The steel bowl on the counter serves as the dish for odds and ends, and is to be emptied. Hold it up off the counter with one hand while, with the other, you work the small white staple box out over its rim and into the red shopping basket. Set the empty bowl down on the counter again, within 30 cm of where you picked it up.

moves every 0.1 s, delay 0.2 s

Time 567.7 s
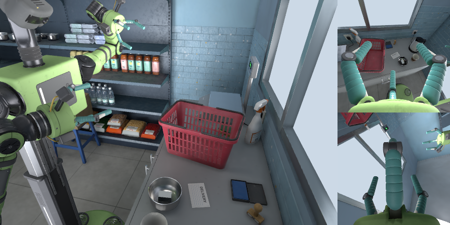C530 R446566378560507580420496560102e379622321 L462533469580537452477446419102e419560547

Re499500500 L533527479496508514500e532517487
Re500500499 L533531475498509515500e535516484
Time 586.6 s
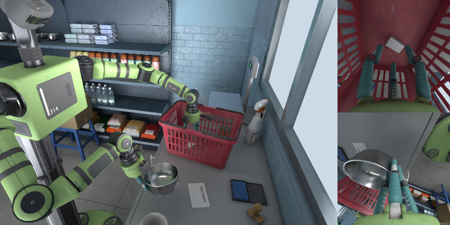C530 R476660388532595503418529451010e410617335 L529664485507600494526492404056e464586510

R502531503508510507500e497511513 L490432499503499490500
R501530502506507505500e496511512 L490432500503499490540
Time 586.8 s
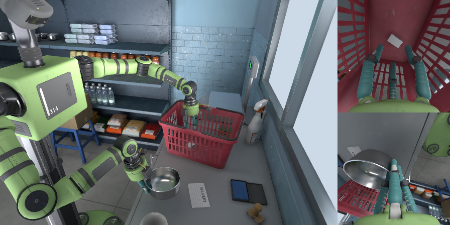C530 R477666389526596506413526459010e411619338 L528652485513599496527492404056e461580517

R500524501503504503500 L489435499503499491540
R500519501 L490439500503499491540
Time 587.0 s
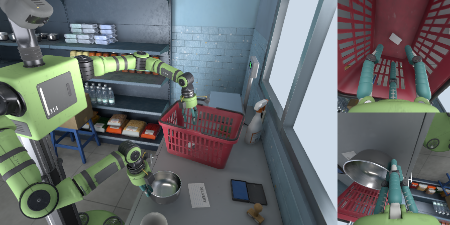C530 R477672389522597509409524466010e410620340 L527641485520598498527492404056e458574522

R500513501 L491451500503499493528
R500511500 L494465500502500495500
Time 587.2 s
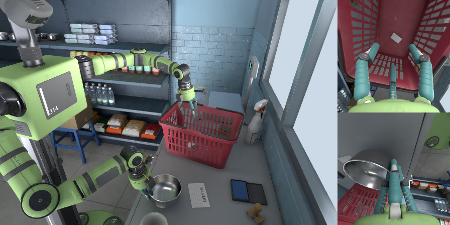C530 R477676389521597510408523468010e410622342 L525629485525597500527493404086e455570526

L497480499
R501503500500500500526
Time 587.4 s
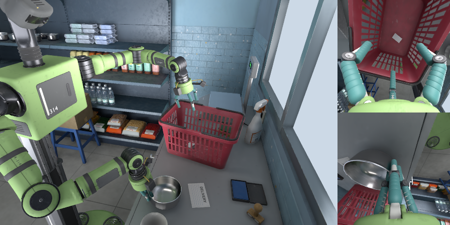C530 R477678390521597510408523468010e409623342 L523621485530595502527493404102e453567528

L500498500
hold
